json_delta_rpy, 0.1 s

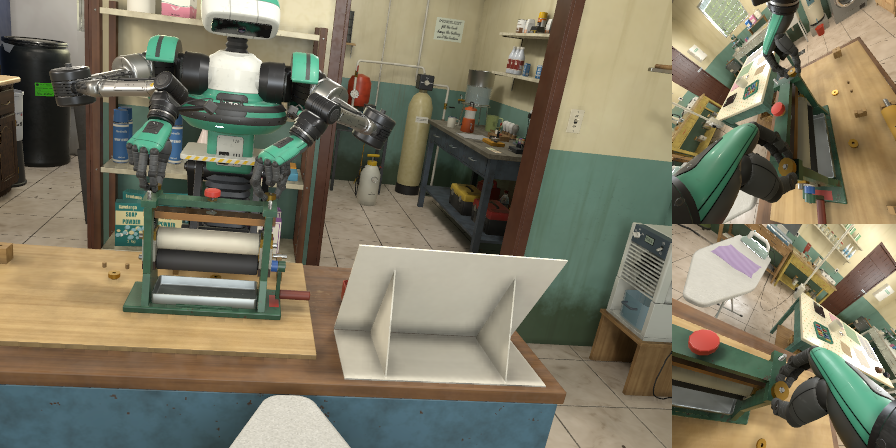R 546 -129 277, 1 0 -100, 97 -26 1, 21, tips 15 28 124, 23 64 125, 6 64 125, -9 41 58, -21 40 52. L 543 121 277, 0 0 -100, -45 89 0, 19, tips 16 -29 124, 24 -63 125, 6 -64 125, -10 -41 57, -22 -41 52. Base. Camera 1789 89 630, -94 14 -31, 11 99 12

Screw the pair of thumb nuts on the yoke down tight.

{"right": {"position": {"x": 0.2, "y": 0.5, "z": 0.2}, "rotation": {"roll": 0.4, "pitch": 0.1, "yaw": -7.0}, "grip": 0.07, "thumb": {"thumb_x": 0.0, "thumb_y": -3.2, "thumb_z": 1.2}, "index": {"index_x": 0.6, "index_y": 2.2, "index_z": 1.0}, "middle": {"middle_x": 0.0, "middle_y": 2.0, "middle_z": 1.0}}, "left": {"rotation": {"roll": 0.2, "pitch": -0.3, "yaw": -6.6}, "grip": 0.05, "thumb": {"thumb_x": 1.9, "thumb_y": 4.2, "thumb_z": 1.0}, "index": {"index_x": 1.0, "index_y": -1.0, "index_z": 0.9}, "middle": {"middle_x": 0.0, "middle_y": -2.0, "middle_z": 0.9}}}
